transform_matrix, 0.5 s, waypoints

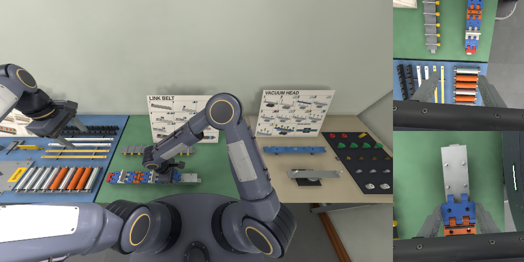R 263 109 72, 0 -25 -97, -100 0 0, 55. L 320 439 340, 0 0 -100, -100 4 0, 67. Base. Head 0 53. Camera 46 2 740, 60 0 -80, 0 -100 0
right matrix: 0.003 -1.000 0.001 0.263 -0.969 -0.003 -0.248 0.109 0.248 0.000 -0.969 0.072; gripper: 0.055
left matrix: -0.044 -0.999 -0.004 0.320 -0.999 0.044 0.000 0.439 0.000 0.004 -1.000 0.340; gripper: 0.067
base: 0.000 0.000 0.000
head: 0.000 0.925

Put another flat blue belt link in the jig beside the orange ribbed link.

right matrix: 0.002 -1.000 0.002 0.264 -0.969 -0.003 -0.245 0.107 0.245 -0.001 -0.969 0.068; gripper: 0.044
left matrix: -0.044 -0.999 -0.004 0.320 -0.999 0.044 0.000 0.439 0.000 0.004 -1.000 0.339
head: 0.003 0.923
